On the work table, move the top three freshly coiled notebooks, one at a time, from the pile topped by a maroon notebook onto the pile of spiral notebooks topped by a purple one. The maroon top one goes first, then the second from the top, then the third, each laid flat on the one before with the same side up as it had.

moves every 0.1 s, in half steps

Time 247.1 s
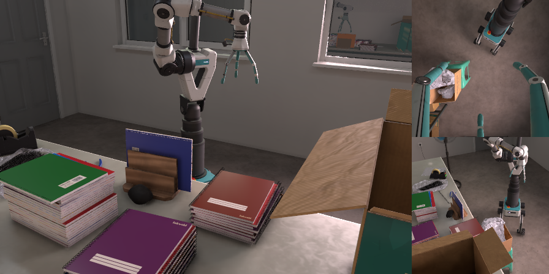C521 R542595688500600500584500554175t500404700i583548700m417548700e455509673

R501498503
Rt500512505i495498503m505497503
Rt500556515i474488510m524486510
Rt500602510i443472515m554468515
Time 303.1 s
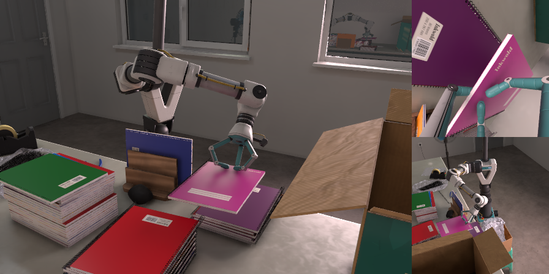C521 R518639498473574438470433432025t500523682i514510644m486510645e454553540

R404498401
R396498409498496499500e388522462
R390498417e386526466
R383500423497496501500
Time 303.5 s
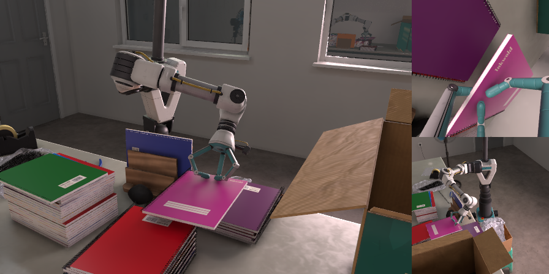C521 R502640482474574438471433432025t500524682i514510644m486510645e436555534

R381498428
R381498437497496501500e378534484
R383500442
R401502452
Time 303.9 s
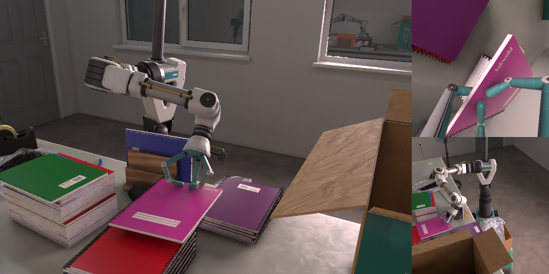C521 R483640470476574437472433431025t500524682i514510644m486510645e416559531

R424498464497498501500
R456496481
hold
hold
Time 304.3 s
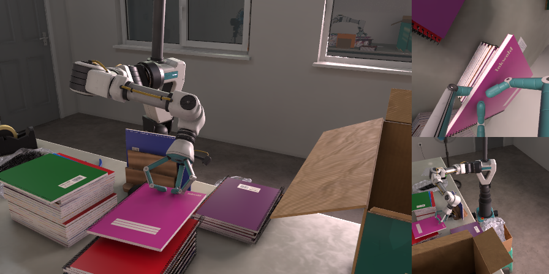C521 R473641465476574437473433431025t500524682i514510644m486510645e407562531

hold
hold
R498506504
R498520504
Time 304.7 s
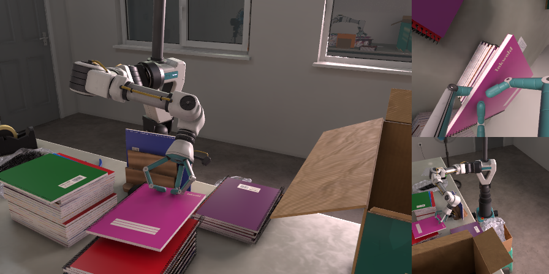C521 R473642465476574437473432431025t500524682i514510644m486510645e407562531

R498530504
R500528504
R500518504
hold
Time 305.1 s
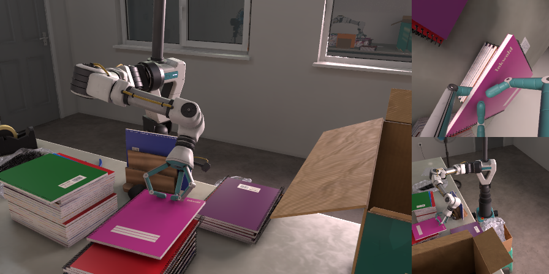C521 R473646465476574437473432431025t500524682i514510644m486510645e408563531

hold
hold
hold
Rt500482510
hold
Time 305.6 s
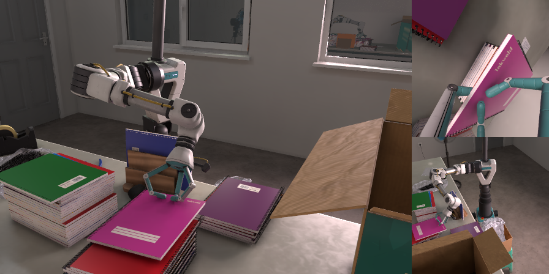C521 R473647465476574437473432431023t500521683i514509645m486509645e408564531

Rt500482510
R501498503502500501500t500481508
Rt500481507
Rt500482506
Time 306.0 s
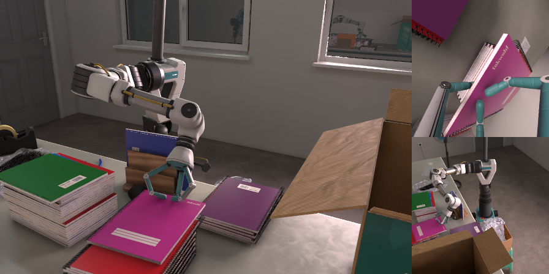C521 R473647465476574437473433431013t500493697i514508646m486507646e408564530

hold
Rt500497501
hold
hold
R506492522506500496500
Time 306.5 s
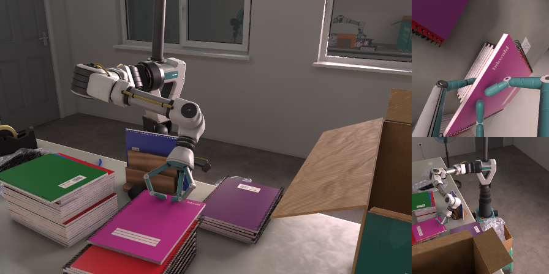C521 R473647465476574437473433431019t500484700i514508646m486507646e408564530

R514484543513500495500
R520476563519500491500
R523472571524498491500
R521466562526498490500
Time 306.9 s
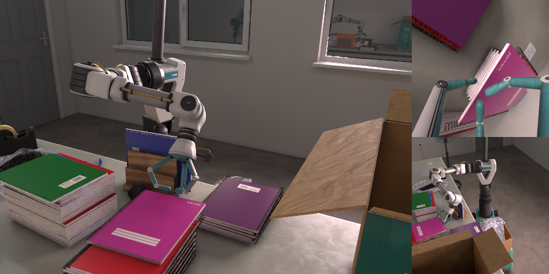C521 R476644475480581445471442424019t500484700i514508646m486507646e406563531

R515458546526500490500
R506454520524500491500
R499456502521500492500
R491468481
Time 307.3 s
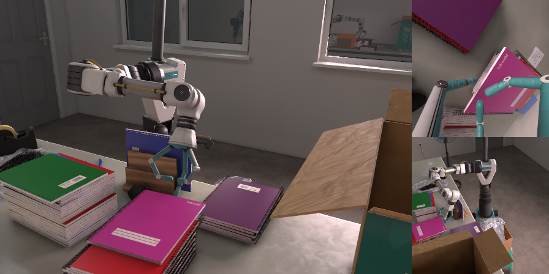C521 R478638478484589456468454417019t500484700i514508646m486507646e404562531

R486480468508500497500
R481490453
R477494442
R472496433t500502499
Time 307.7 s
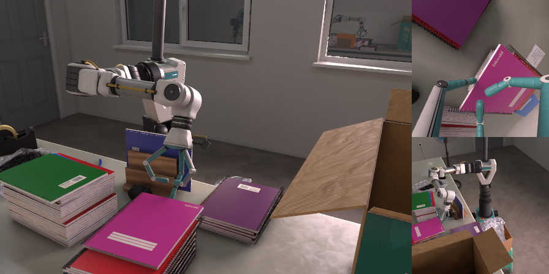C521 R475637471485590459468456416019t500483700i514508646m486507646e402562532

R470496428t500503498e503504499
R471496431t500504498
R474496439
R487492466
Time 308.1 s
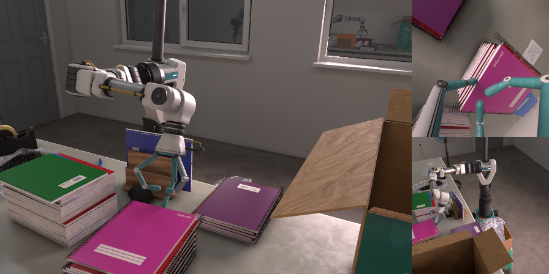C521 R471637459485590459468456416018t500486698i514508646m486507646e403563531

R495488496t500500501
R508470526t500498502
R516450544t500497502
R522424553t500498501
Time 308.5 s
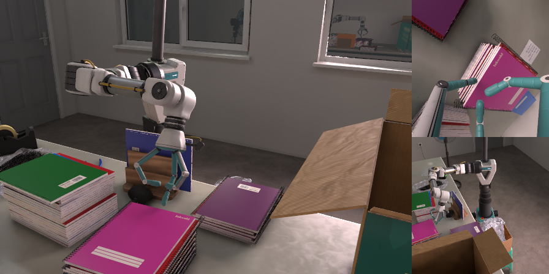C521 R472632462485590459468456416019t500484700i514508646m486507646e402562532

R528402556497500501500t500500499
R538388554
R544378550494500504500
R547376547492500503500e541446511
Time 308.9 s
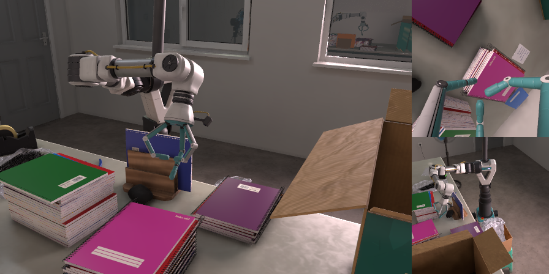C521 R477615470484589457469454417019t500485699i514508646m486507646e404556533

R547380542492500503500e546442514
R540398537494502504500
R531422529495502502500
R519454517
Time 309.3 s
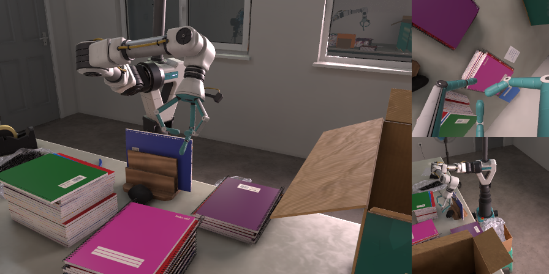C521 R484599475483587454469450419019t500485699i514508646m486507646e411547535

R509476508497500501500
R502490505
hold
hold
hold
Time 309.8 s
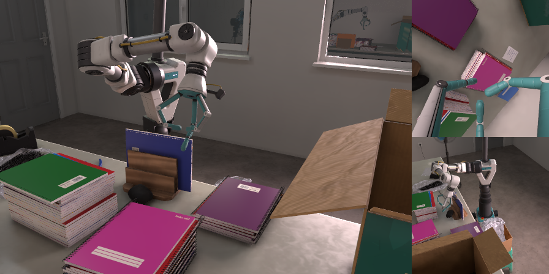C521 R484598476482586453469450419019t500485699i514508646m486507646e412545536

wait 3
R500498504
hold
hold
Rt500496502i501501506m498501506
Rt500476506i513507528m487507528
Rt500448506i538522549m462522548
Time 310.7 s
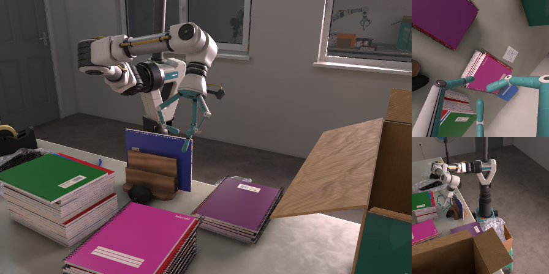C521 R484598476482586453469450419042t500469704i522513666m478512666e412545536

Rt500438500i555532544m445533544
Rt500447494i547527523m453528523
Rt500470494i525514506
Ri514508500m487508500
